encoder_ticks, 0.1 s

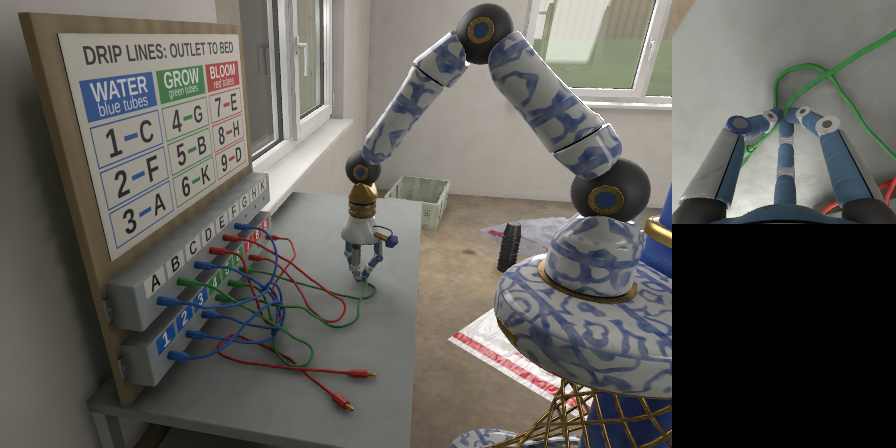R joints 46 39 13 110 -15 33 -23, 418 -252 27, 0 0 -100, 100 1 0, 0, tips 0 -8 147, 8 5 147, -3 5 147. Torso joints 513. Base. Camera 632 582 529, -17 -90 -40, -98 18 0
2570,2495,2198,3298,1873,2422,1786,0,0,-8,147,8,5,147,-3,5,147,513,0,0,2048

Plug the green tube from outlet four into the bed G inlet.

2570,2494,2199,3298,1873,2422,1785,6,0,-17,146,14,8,145,-14,8,145,513,0,0,2048
